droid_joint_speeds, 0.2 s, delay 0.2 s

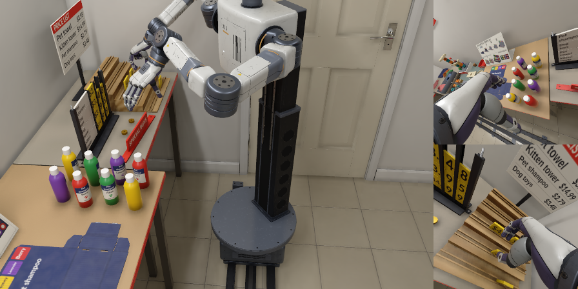R joints 72 119 -106 120 39 -35 69, 295 -587 965, 1 0 -100, 81 -59 0, 35, tips 15 22 124, 24 72 125, 6 72 125, -10 40 66, -21 39 59. L joints 89 24 -80 116 56 -98 86, 502 13 1148, 0 0 -100, -100 0 0, 96, tips 15 12 123, 21 -106 124, 4 -106 125, -13 -107 122, -28 -104 102. Torso joints 792. Base. Camera 884 1160 1855, -40 -69 -61, -86 52 -2

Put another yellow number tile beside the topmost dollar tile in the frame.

[0.19, 0.16, -0.59, -0.44, -0.34, 0.62, 0.05, 0.64, 0.000, 0.000, 0.000, 0.000, 0.000, 0.000, 0.000, 0.000, 0.000, 0.000, 0.000, 0.000, 0.000, 0.000, 0.000, 0.00, 0.00, 0.00, 0.00, 0.00, 0.00, 0.00, 0.00, 0.000, 0.000, 0.000, 0.000, 0.000, 0.000, 0.000, 0.000, 0.000, 0.000, 0.000, 0.000, 0.000, 0.000, 0.000, 0.000, 0.000, 0.000, 0.00]
